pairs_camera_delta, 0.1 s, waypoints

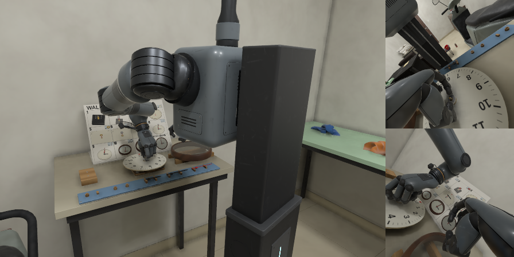R -81 51 1186, -37 81 46, -77 -54 33, 8, tips 17 29 108, 25 63 108, 6 44 75, -13 40 66. L -218 145 1101, -2 96 28, -62 -23 75, 5, tips 17 -30 108, 25 -59 109, 6 -44 64, -13 -42 56. Base. Camera 483, 1 -96 -27

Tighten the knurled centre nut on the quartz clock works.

R: position x=+0 y=+0 z=-1 grip=+1 thumb thumb_x=+0 thumb_y=+0 thumb_z=-1 index index_x=+0 index_y=+0 index_z=+0 middle middle_x=+0 middle_y=+0 middle_z=+0 ring ring_x=+0 ring_y=+0 ring_z=+0 | L: position x=-1 y=+0 z=-3 rotation rx=-0.8 ry=+30.0 rz=+9.3 grip=-5 thumb thumb_x=+2 thumb_y=-7 thumb_z=-3 index index_x=+0 index_y=+7 index_z=-4 middle middle_x=+0 middle_y=+1 middle_z=+1 ring ring_x=+0 ring_y=+0 ring_z=+1 | base forward=+0 left=+0 turn_left=+0.0
